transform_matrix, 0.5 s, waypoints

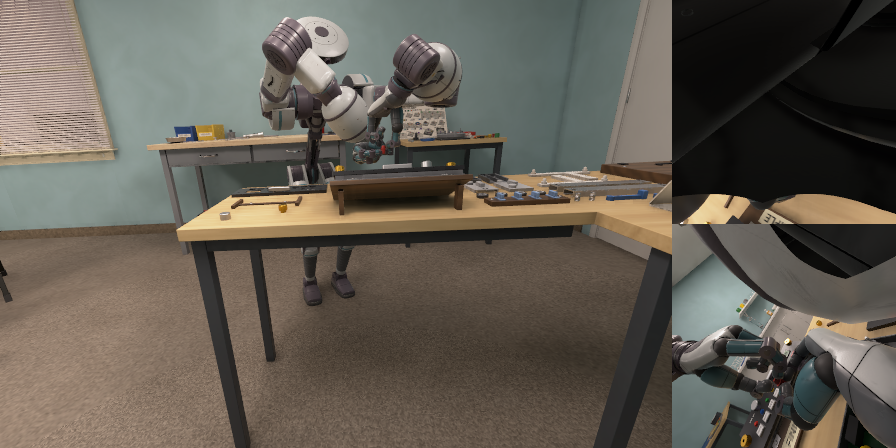R 746 10 879, 98 17 -4, 17 -98 -9, 0, tips 24 44 133, 27 69 135, 9 56 78. L 740 10 896, -11 -1 -99, 95 30 -11, 11, tips 24 -36 133, 26 -81 135, 9 -54 93. Base. Camera 1579 -406 969, -91 28 -31, 31 95 -5
right matrix: 0.056 0.170 0.984 0.746 -0.077 -0.982 0.174 0.010 0.995 -0.086 -0.041 0.879; gripper: 0.000; thumb: 0.024 0.044 0.133; index: 0.027 0.069 0.135; middle: 0.009 0.056 0.078
left matrix: -0.304 0.946 -0.111 0.740 0.952 0.305 -0.014 0.010 0.021 -0.110 -0.994 0.896; gripper: 0.011; thumb: 0.024 -0.036 0.133; index: 0.026 -0.081 0.135; middle: 0.009 -0.054 0.093
base: 0.000 0.000 0.000

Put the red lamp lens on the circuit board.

right matrix: 0.055 0.170 0.984 0.746 -0.077 -0.982 0.174 0.010 0.995 -0.086 -0.041 0.879; thumb: 0.025 0.047 0.132; index: 0.028 0.066 0.134
left matrix: -0.304 0.946 -0.110 0.741 0.952 0.305 -0.013 0.010 0.021 -0.109 -0.994 0.894; thumb: 0.025 -0.036 0.133; middle: 0.009 -0.054 0.092
